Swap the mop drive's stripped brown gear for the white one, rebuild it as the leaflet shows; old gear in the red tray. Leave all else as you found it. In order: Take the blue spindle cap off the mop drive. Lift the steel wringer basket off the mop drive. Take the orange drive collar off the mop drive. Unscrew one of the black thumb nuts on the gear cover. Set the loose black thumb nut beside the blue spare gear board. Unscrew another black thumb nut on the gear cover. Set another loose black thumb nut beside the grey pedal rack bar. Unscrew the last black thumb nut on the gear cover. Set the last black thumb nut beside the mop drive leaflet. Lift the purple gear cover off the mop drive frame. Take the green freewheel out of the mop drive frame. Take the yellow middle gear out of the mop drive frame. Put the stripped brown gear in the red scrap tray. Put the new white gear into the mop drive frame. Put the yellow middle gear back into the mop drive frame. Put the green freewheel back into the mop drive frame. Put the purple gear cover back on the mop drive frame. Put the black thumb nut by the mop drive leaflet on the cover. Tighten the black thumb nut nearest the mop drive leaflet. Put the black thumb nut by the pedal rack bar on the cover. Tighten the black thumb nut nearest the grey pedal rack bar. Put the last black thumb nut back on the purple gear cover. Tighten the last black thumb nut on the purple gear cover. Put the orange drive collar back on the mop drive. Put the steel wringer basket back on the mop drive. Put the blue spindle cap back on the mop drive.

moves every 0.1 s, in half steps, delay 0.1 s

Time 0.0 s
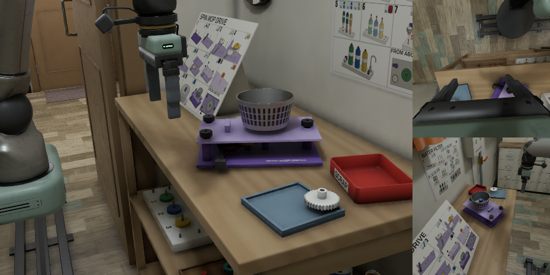C521 R475562445500600500463500593110e403492497

hold
B500496500
B500486500
B500473500
B500460500
B500450500
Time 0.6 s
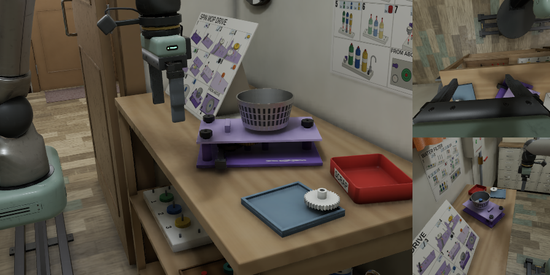C521 R479562435500600500463500593110e406491487

B500443500
B500439500
B499440500
B499443500
B500449500
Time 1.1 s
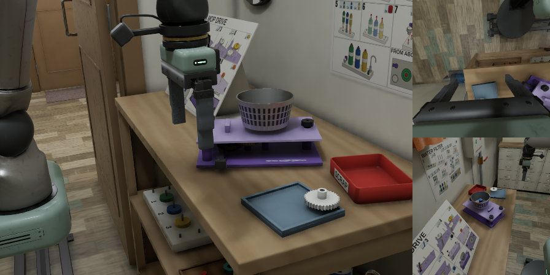C521 R490562407500600500463500593110e416492462

B500458500
B500470500
B500483500
hold
hold
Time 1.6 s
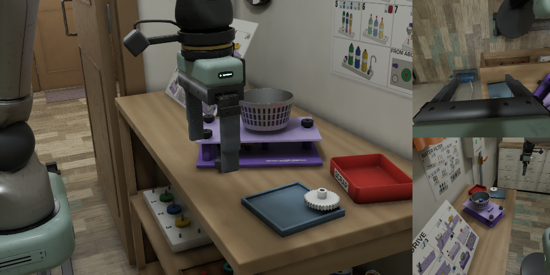C521 R496562390500600500463500593110e423492443

hold
hold
hold
R506500523500496500500
R515502548500490500460
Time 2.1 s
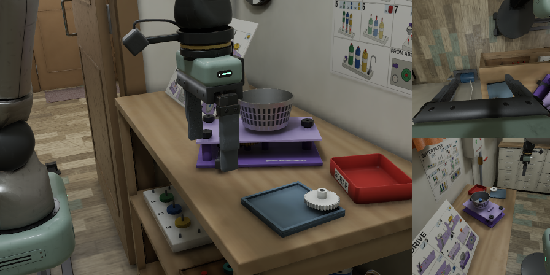C521 R496562392500600500463500593110e423492443

R522502575500484500460
R527504593500480500460
R531502602500478500472
R531502602500478500500
R529502602500478500500
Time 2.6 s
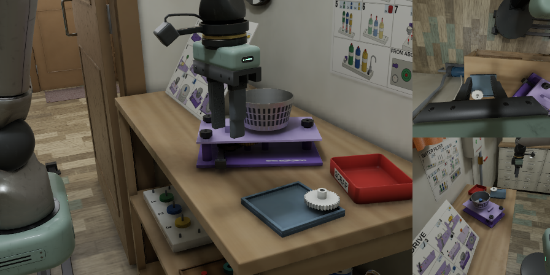C521 R504562418500600500446500584042e421490450

R529504602500478500500
R531504602502480500500
R531502602502480500500
R529502602500478500500
R529504602500478500500
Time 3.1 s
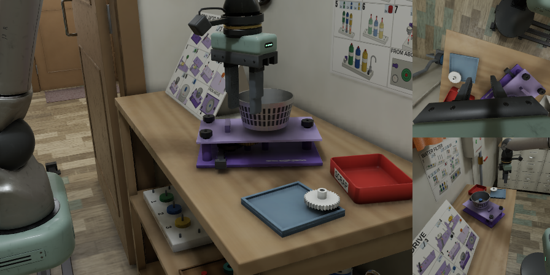C521 R511563443500600500431500573042e423490455

R531504602500478500500
R531502602500478500500
R531504602502478500500
R531504600502480500500
R531502600500480500500
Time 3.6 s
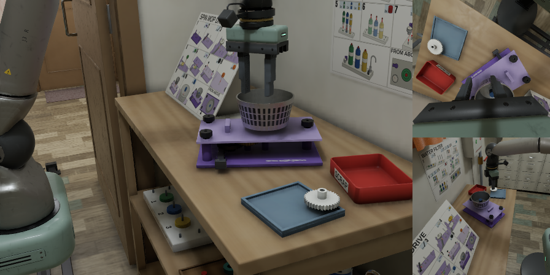C521 R521564474500600500417500555042e432493462

R528502596500480500500
R523504577500482500500
R516502552502488500500
R507500527
hold
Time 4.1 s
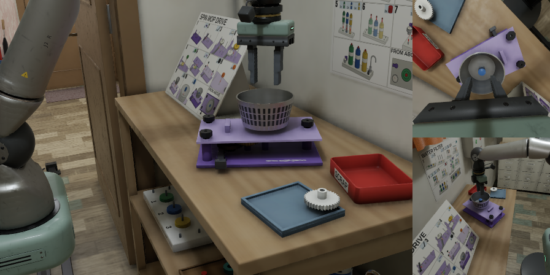C521 R526564492500600500410500543042e439497467

hold
hold
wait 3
R498524498
R497550496
R499566496
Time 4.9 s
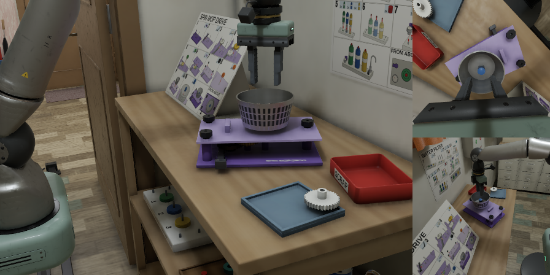C521 R526566492500600501410500544042e440498467

R500566498
R500550500
R500530500
R498514500
hold
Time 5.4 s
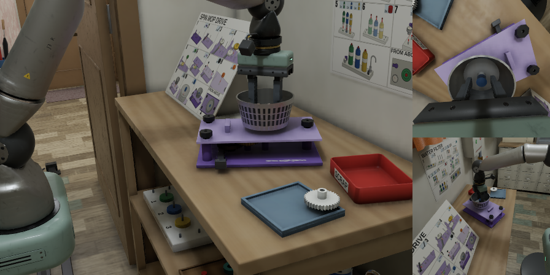C521 R526581492500600501410499544042e442499467

R500500500
R502500500500500500460
R500500500500500500460
R500500500500500500473
hold
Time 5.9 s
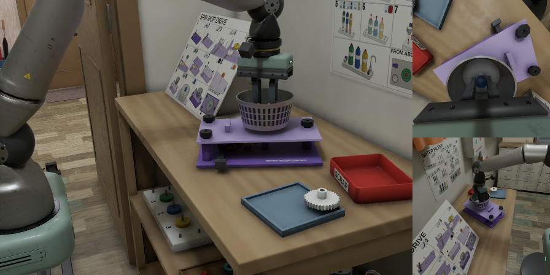C521 R525582492500600500410500544023e442499467

hold
R500496500
R500494500
R500490500
R500488500
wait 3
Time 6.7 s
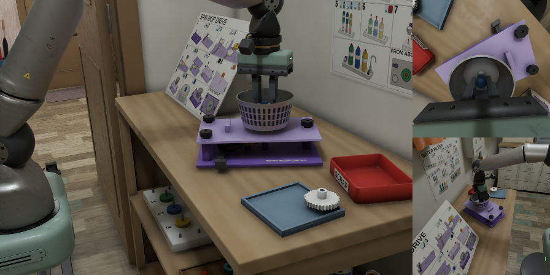C521 R526580492500600501410500544022e441499467

hold
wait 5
R500478502
R500454500
R498436500
R499430496
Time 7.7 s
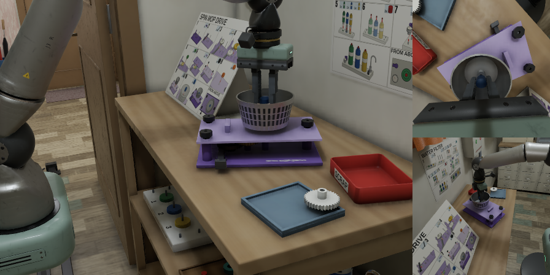C521 R525575492500600500410500544022e441498467

R494444481
R490464459
R485484432
R480500412
R476514405
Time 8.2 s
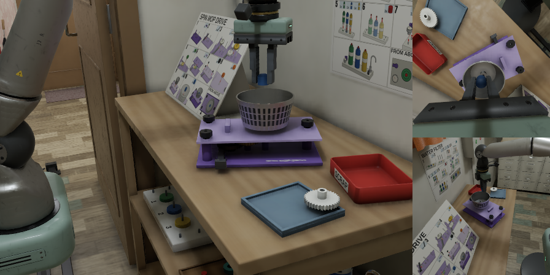C521 R523563481500600501410500544022e434494462

R477528407
R481546418
R486564435
R491584461
R496596480
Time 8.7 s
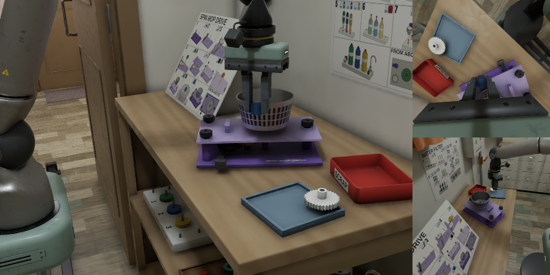C521 R518573460500600501410499544022e430493458

R499600494
R500598500
R500584502
R500566500
R498544500
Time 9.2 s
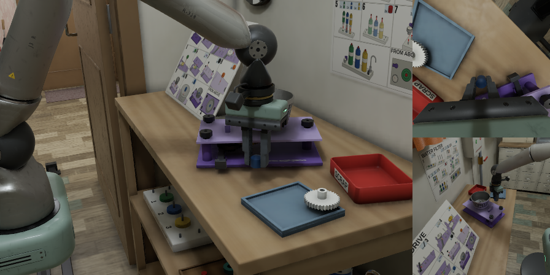C521 R517599458499600501410499544022e438497456

R500526500
R500510500
R500502500
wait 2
R500502500500500500520
hold
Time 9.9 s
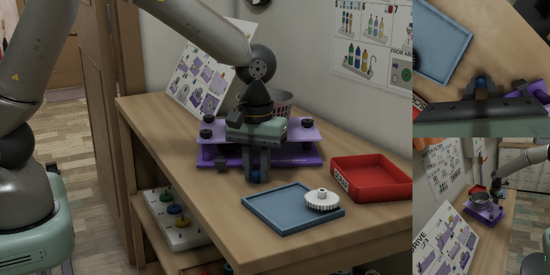C521 R517606458500600501410500544022e441498456

hold
R500498500
R500486500
R500466500
R500438500
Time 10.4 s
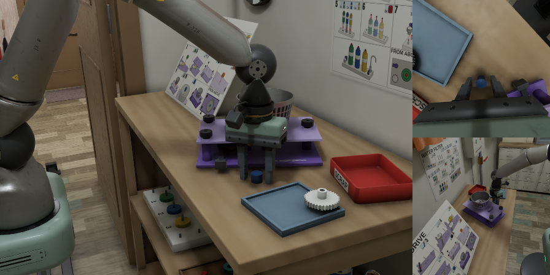C521 R517605458500600501410499544042e441498456

R500416502
R502402510
R507402525
R510410543
R515418556
